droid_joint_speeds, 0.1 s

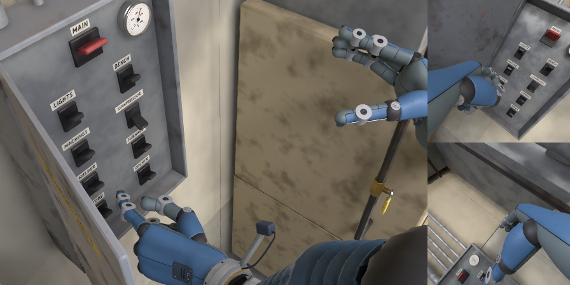R joints 95 48 48 122 -36 93 25, 742 -247 1475, 84 53 12, 48 -83 28, 154, tips 26 -17 196, 37 167 199, 7 168 200, -22 168 194. L joints 106 -7 8 85 5 53 61, 921 64 1239, 63 -64 -45, -75 -66 -11, 0, tips 56 -124 151, 50 -176 193, 9 -65 103, -19 -60 95. Torso joints 623. Camera 502 426 2004, 44 -53 -72, -77 -63 -1

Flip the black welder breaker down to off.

[0.00, 0.00, 0.00, 0.01, 0.00, 0.01, 0.00, 0.00, 0.000, 0.000, 0.000, 0.000, 0.000, 0.000, 0.000, 0.000, 0.000, 0.000, 0.000, 0.000, -0.35, -0.01, -0.02, -0.77, 0.02, -0.41, -0.09, 1.00, 0.000, 0.000, 0.000, 0.000, 0.000, 0.000, 0.000, 0.000, 0.000, 0.000, 0.000, 0.000, 0.000]
